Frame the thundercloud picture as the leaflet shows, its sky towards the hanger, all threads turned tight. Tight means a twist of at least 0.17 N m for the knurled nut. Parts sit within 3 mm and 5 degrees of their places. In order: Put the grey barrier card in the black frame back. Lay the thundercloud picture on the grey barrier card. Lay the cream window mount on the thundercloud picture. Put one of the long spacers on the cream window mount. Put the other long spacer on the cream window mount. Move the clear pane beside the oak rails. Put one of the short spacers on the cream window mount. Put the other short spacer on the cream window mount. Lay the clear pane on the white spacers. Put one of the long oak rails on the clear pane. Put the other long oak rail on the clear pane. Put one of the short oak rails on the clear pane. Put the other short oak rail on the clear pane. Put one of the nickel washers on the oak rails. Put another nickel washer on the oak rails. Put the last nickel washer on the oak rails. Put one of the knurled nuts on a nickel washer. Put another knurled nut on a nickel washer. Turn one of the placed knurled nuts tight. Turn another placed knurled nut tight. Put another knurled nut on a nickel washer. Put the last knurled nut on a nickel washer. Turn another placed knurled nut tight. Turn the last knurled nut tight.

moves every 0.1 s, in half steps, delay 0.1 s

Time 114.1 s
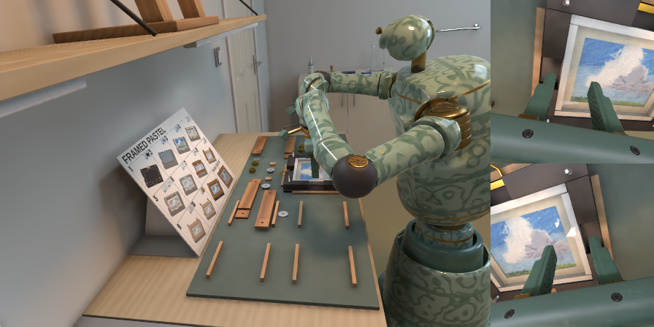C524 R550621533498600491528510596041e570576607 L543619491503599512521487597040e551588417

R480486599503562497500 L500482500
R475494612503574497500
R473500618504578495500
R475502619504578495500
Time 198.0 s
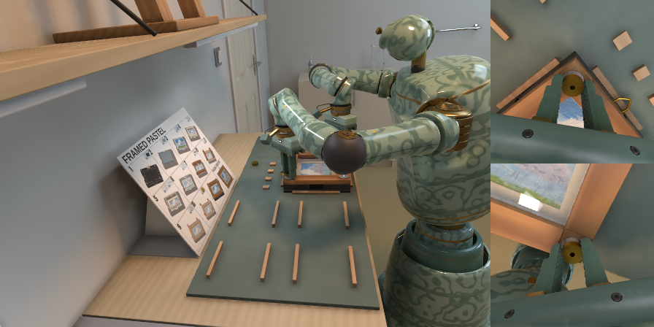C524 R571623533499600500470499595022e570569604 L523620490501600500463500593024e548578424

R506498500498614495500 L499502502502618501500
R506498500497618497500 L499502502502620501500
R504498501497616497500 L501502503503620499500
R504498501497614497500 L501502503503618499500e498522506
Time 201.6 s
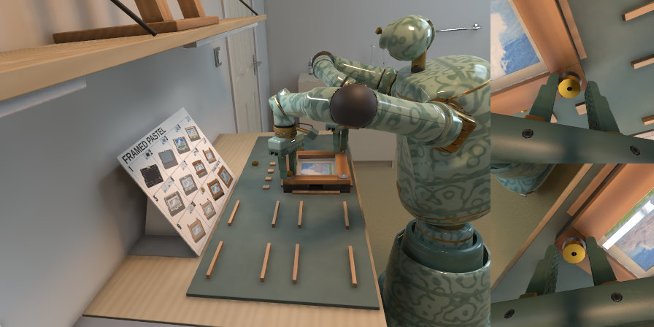C524 R571623533500600500433500426033e572558604 L523621490500600500437500422033e552554425

R502500501502388501500 L502498501499388502500
R502500501501388503500 L502498501499386502500e505482508
R502500501501388503500 L502498501500388500500e499500502
R500498500502386501500 L500498500500386500500e500500500
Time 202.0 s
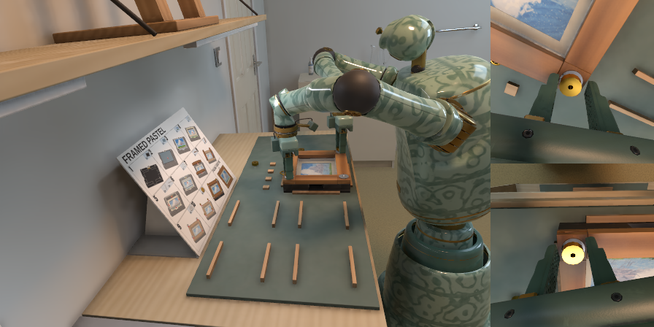C524 R572623533500600500511500401033e573555604 L523621490500600500517500401033e554547428

R501498498502392501500 L500498500500390500500
R502500501499416502500 L500498500499416502500e506484507
R502500501499452502482 L503498499499452502483
R500498500500518500500 L503500499500520500500
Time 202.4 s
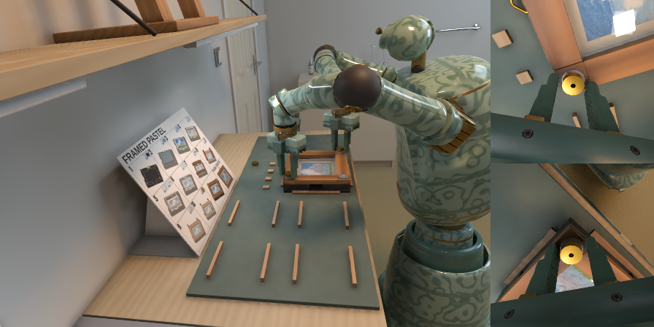C524 R572623533500600499573500431033e574552603 L523621490500600500577500436032e555545429

R503498499501582498500 L502500501501584498500
R501498498499610497500 L502500501501612498500
R500498500499616497500 L503500499501618498500
R500498500498616499500 L504500500501618498490
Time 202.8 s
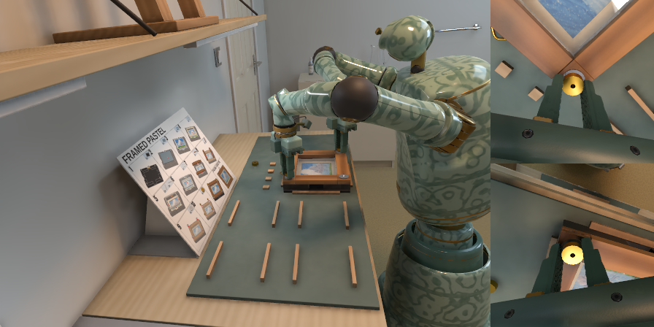C524 R571623533500600500523500403024e574554603 L522621490500600500528500404022e553550427

R502498501498616499500e495520502 L504500500501620498500
R504498501498616499500 L505500498501620498500
R504498501499616497500 L505500498501620498500
R504498501499616497500 L505500498501618498500
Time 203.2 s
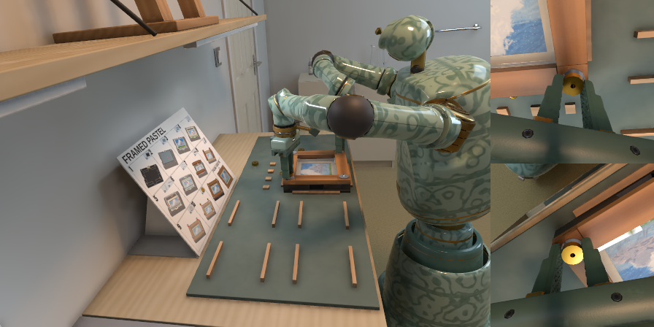C524 R571623533500600500440500420024e572557604 L522620490500600500444500417022e551559424

R506498502499616497500 L504502495501620498500
R505498504499614497500 L504502495500618500500
R505498504499616497500e495526507 L502502494500618500500
R507498505501616496500 L502502494500618500500
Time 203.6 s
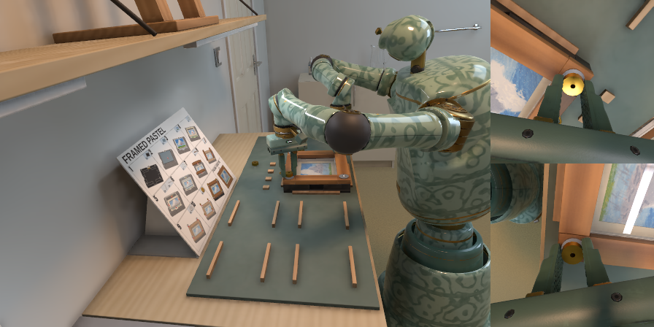C524 R571623533499600499400499494024e571561605 L523620491500600501400500491022e549566423

R507498503501616496500 L500502494500618500500
R507498503500616496500 L500502496500618500500
R507498503500616496500 L498502495500620500500
R507498503500614496500 L497502497502618501500
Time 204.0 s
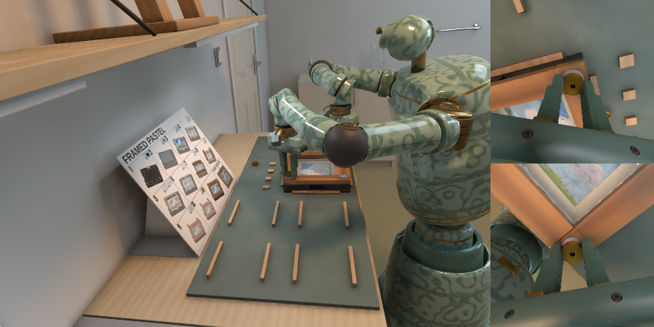C524 R571623533499600499431500572024e570566605 L523620490501600500430500571022e548574423

R506498500500614496500 L497502497502618501500
R506498502499614497500e494534498 L496502499501618503500
R502498501499614497490 L496502500502618501500
R502498501497616497500 L497502501504618501500
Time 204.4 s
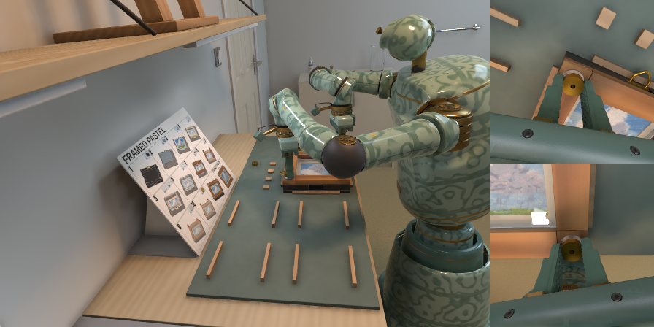C524 R571623533499600500510500599023e569572604 L523620490501600499510500599022e547581424

R502498501497616497500 L497502501504618501500
R501498503499618497500 L499502504504620501500e500530506
R501498503499616497500 L499502504503620499500e499516504
R501498503499616497500 L500502504503620499500e499508502
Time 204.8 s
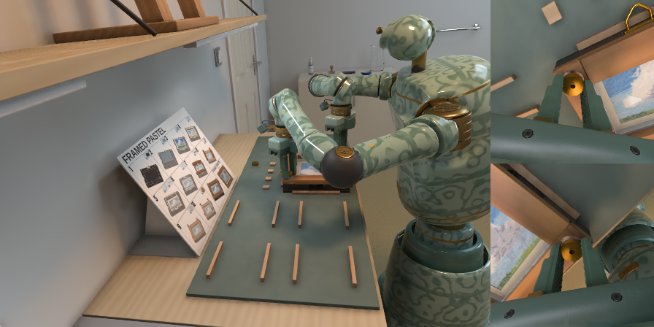C524 R571623533500600500583500556023e568579604 L523620489500600500583501556022e547587425

R503498503497616497500 L502502505503618499500
R503498503497616497500 L502502505503620499500
R503498503499608497500e499538491 L504502506503612497500
R503498503499570497500 L506502507503572497500
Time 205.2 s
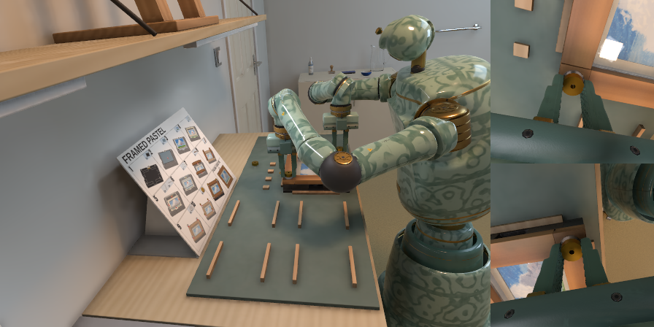C524 R571623532499600500597500475023e568586602 L522620489499600499596501472022e547591427

R505498504
hold
L506502507501502498500
hold
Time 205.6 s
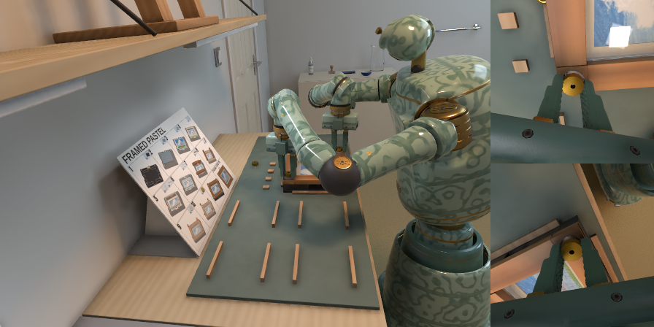C524 R571623532500600500589500455022e568590601 L522620489499600500589501454022e547593428

R505498504500492500511 L506502507501494498511
R505498504502454501500 L507502505501454498500
R503498503502412501500 L504500501500410500500
R501498498502392501500 L501498498499390502500
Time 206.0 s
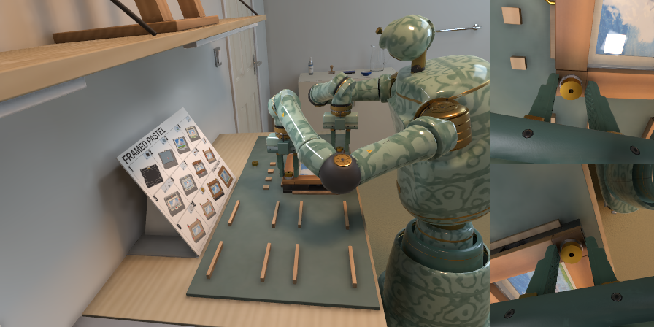C524 R572623533499600500597501477033e568588602 L523621490500600500597500475033e547592428

R501498498502388501500 L501498498499388502500
R503500499501390503500 L498498499500388500500
R503500499501390503500 L498498499500388500500
R500498500501388503500 L501498498498386499500
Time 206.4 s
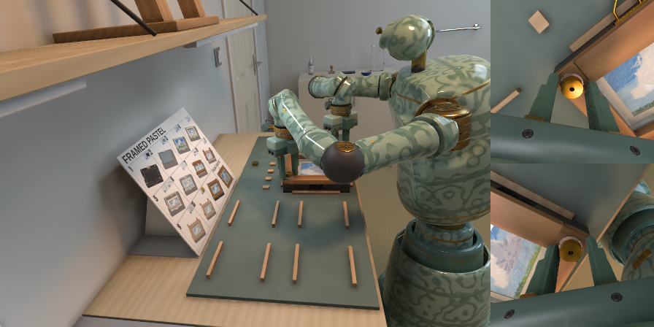C524 R572623533500600500582500557033e568581603 L523621490500600500583500556033e547584425

R500498500502390501500 L501498498497388501500
R503498499502388501500 L501498498499388502500
R503500499501388503500 L501498498499386502500
R500500500499390502500e505480504 L500498500500386500500
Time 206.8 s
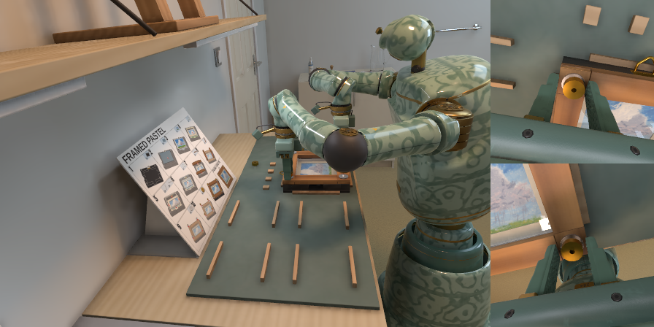C524 R571623533500600500513500599033e569573604 L523621489500600500513500599033e548577423

R500498500499390502500 L500498500498388499500
R502498501501388503500 L500498500497388501500
R503500499501390503500 L502498501499388502500
R503500499502388501500 L503498499499386502500
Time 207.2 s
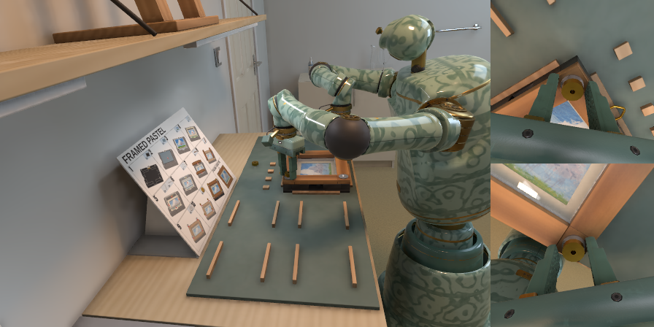C524 R571623533500600500436500577033e570568605 L522621490500600500434500575033e549569423

R502498501502388501500 L501498498500386500500
R502498501501388503500 L500498500500386500500
R500498500499390502500 L500498500498388499500
R500500500499388502500 L500496500497388501500
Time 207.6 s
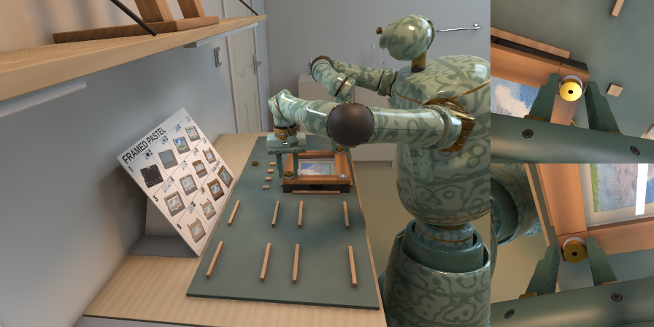C524 R571623533500600500400500504033e571562604 L523621489500600500400500500033e550562423

R502500501502388501500 L501498498499386502500
R502498501501390503500 L503498499500386500500
R501498498501390503500 L503498499500388500500
R502500501501390503500 L500498500499388502500
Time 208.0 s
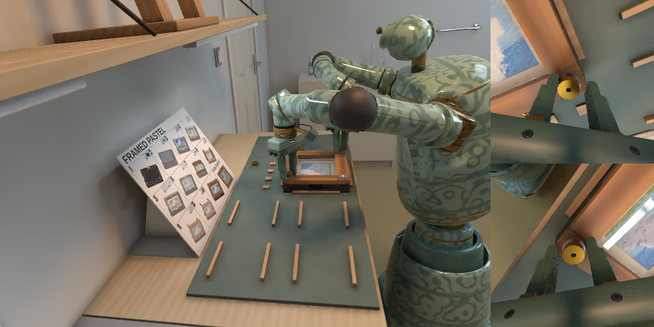C524 R571623533500600500430500429033e572558604 L523621489500600500434500425033e552555425

R502500501502390501500 L500498500499392502500
R502498501502388501500 L500498500500414500500
R503498499502392501500 L501498498500452500479
R501500498499416502500 L502498501500522500500
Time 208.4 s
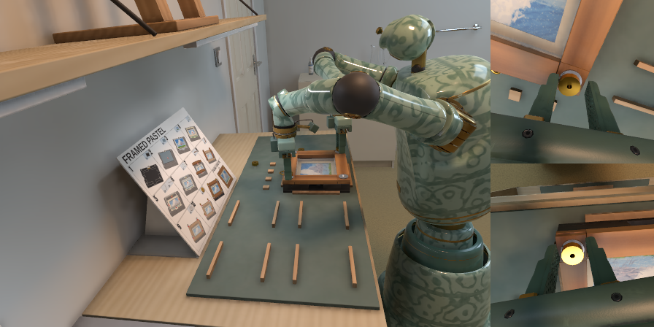C524 R571623533500600500506500400033e573555603 L523621489500600500498500400031e554548427

R500498500500452500479 L501498496500586500500
R501498498500520500500 L501500496500612500500
R503498499500582500500 L501500496500618500500
R503500499499610497500 L501500496500622500500e492532488
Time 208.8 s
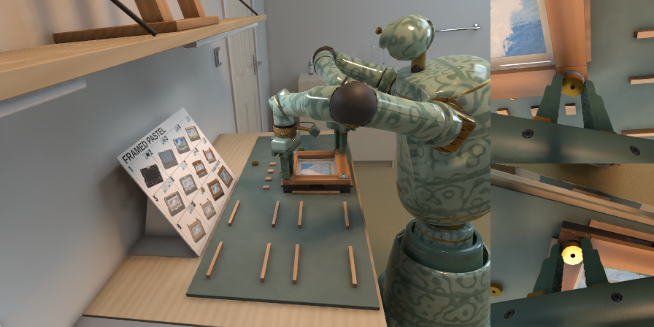C524 R571623533500600500517500402022e574553603 L523621490500600500442500419024e553553426

R502500501499614497500 L501500496501620498500
R502500501499616497500e493524506 L500500494500622500500
R502500501499616497500 L500500494500622500500
R502498501499618497500 L498500495500622500500
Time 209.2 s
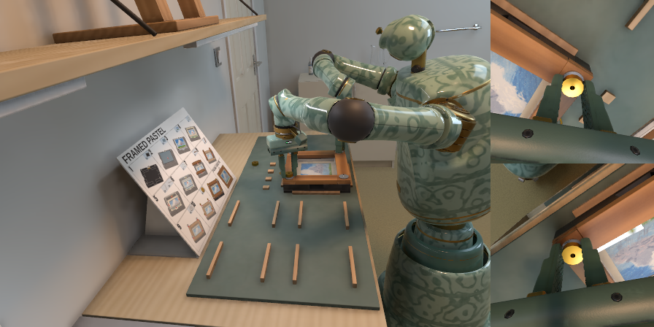C524 R571623533500600500438500421022e572557603 L523621490500600501400500494023e551560424

R501498503499616497500 L498500499500620500500
R503498503499616497500 L498500499500620500500
R503498503499616497500 L498500499502620501500
R505498504499616497500 L500500500502622501500
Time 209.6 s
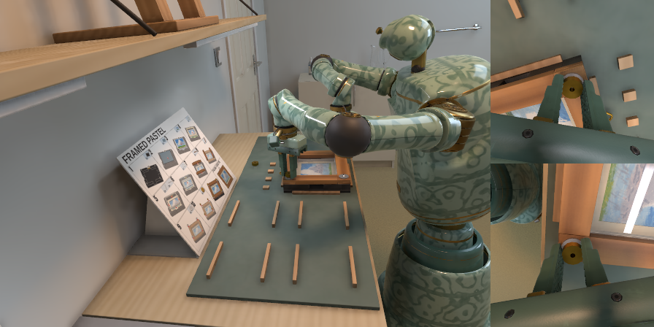C524 R571623532500600500400500496022e571561604 L523621489501600500432500574022e549568423

R505498504499614497500 L500500500502620501500
R507498505499616497500e494530504 L500500500502622501500
R507498503500616496500 L500500500502624501500
R507498503500616496500 L503500499502622501500
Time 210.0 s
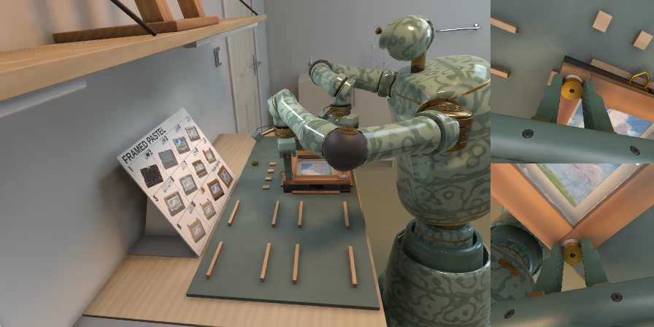C524 R570623532499600500432499573022e570566604 L522621490500600500514500599025e548576423

R507498503500616496500 L504500500502614501500
R508498501498618495500 L503500499500572500500
R506498500497618497500 L501500498500528500500
R504498501497618497500
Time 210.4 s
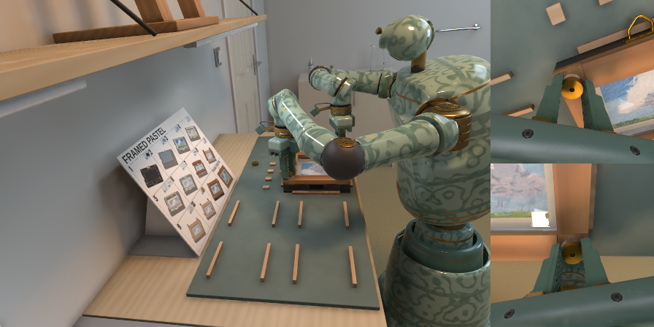C524 R571623533500600500510500599024e569571604 L523621490500600500571500571024e547582424

R502498501499608497500
R502498501499570497500
hold
R502500501500504500500
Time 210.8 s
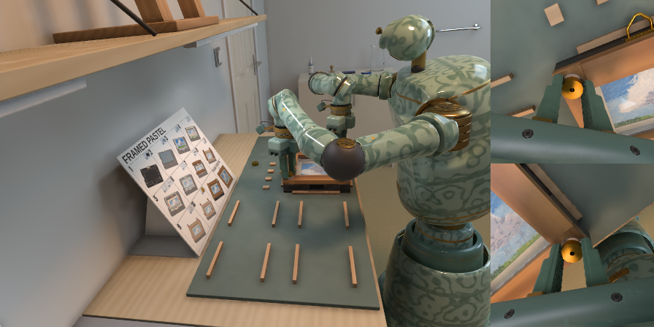C524 R571623533500600500567500575023e568577604 L523621490500600501572500570024e547582424

hold
R502500501500504500500e500506500 L501500496500506500500
R502500501500528500500e499516497 L501500496500530500500
R502500501500556500500 L501500498500556500500
